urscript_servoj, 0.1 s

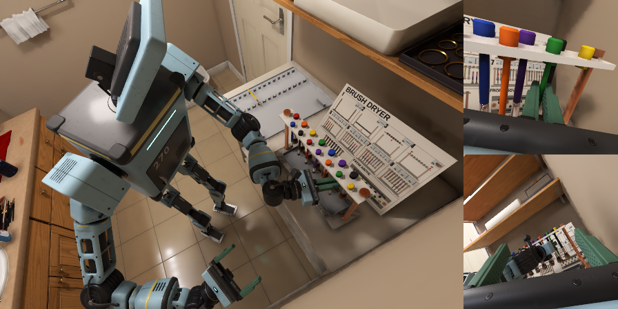R joints 29 50 -28 96 7 46 -111, 506 -249 222, 51 73 45, 86 -41 -31, 99. L joints 69 0 -62 64 -44 -85 -94, 686 97 197, 86 52 -2, 52 -86 0, 7. Torso joints 475. Base. Camera 632 -273 906, -38 42 -82, 89 41 -20
servoj([0.5138, 0.8648, -0.4934, 1.6668, 0.1197, 0.7974, -1.9361]) # right
rq_move(24) # right
servoj([1.2083, -0.0052, -1.0892, 1.1217, -0.7749, -1.4767, -1.6393]) # left
rq_move(239) # left
set_torso([0.475])
set_base([0.000, 0.000, 0.0000])

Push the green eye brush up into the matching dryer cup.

servoj([1.2212, 0.0008, -1.0777, 1.1547, -0.7643, -1.4899, -1.6738]) # left
rq_move(255) # left
